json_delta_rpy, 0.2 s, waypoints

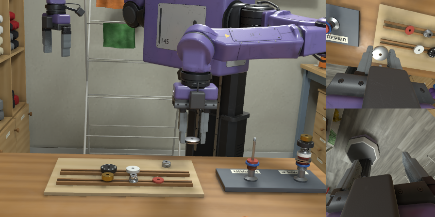R 362 -340 219, 0 0 -100, 0 -100 0, 94. L 455 333 108, -1 0 -100, 73 -68 -1, 35. Base. Camera 1221 926 420, -72 -65 -25, -68 73 5

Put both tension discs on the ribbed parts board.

{"right": {"position": {"x": 0.2, "y": -0.2, "z": -0.4}, "rotation": {"roll": 0.1, "pitch": 0.0, "yaw": 0.0}}, "left": {"position": {"x": 33.3, "y": -40.9, "z": -26.2}, "rotation": {"roll": -0.1, "pitch": -0.5, "yaw": 0.1}, "grip": 0.00}}
